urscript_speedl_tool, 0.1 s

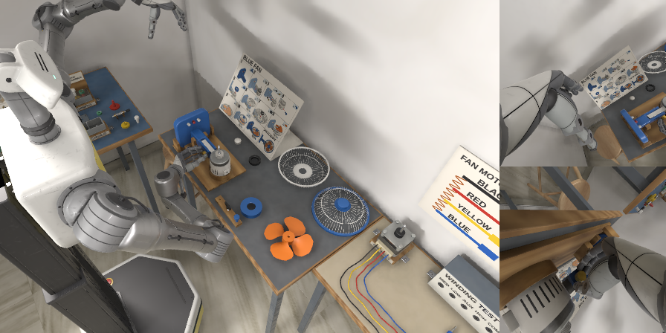R -181 1084 950, 82 0 58, -52 42 74, 25, tips 15 30 134, 25 72 135, 6 71 135, -11 68 131. L -281 645 1142, 0 100 0, -83 0 -56, 104, tips 9 10 133, 25 -112 135, 7 -113 135, -11 -113 131. Base. Camera 1959, 1 77 63, 100 -1 0

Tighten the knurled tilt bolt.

speedl(in_tool([0.001, -0.002, -0.005, 0.03, 0.01, -2.09]), a=5) # right
rq_move(182) # right
set_thumb([0.000, 0.000, 0.000]) # right
set_index([0.000, 0.000, 0.000]) # right
set_middle([0.000, 0.000, 0.000]) # right
set_ring([0.000, 0.000, 0.000]) # right
speedl(in_tool([0.000, 0.000, 0.000, 0.00, 0.00, 0.00]), a=5) # left
rq_move(0) # left
set_thumb([0.000, 0.000, 0.000]) # left
set_index([0.000, 0.000, 0.000]) # left
set_middle([0.000, 0.000, 0.000]) # left
set_ring([0.000, 0.000, 0.000]) # left
set_base([0.000, 0.000, 0.00])
